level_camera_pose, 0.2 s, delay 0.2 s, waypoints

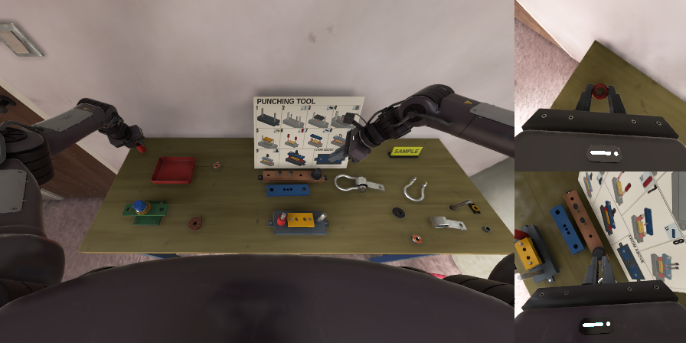R 276 497 381, -39 91 16, 37 0 93, 7. L -550 598 532, -20 91 36, 88 0 48, 28. Base. Head 0 57. Camera 651, 0 84 54, 100 0 0
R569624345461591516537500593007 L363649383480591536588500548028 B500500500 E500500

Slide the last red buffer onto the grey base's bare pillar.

R569624345461591516537500593008 L388633372491591539597500522000 B500499500 E501499
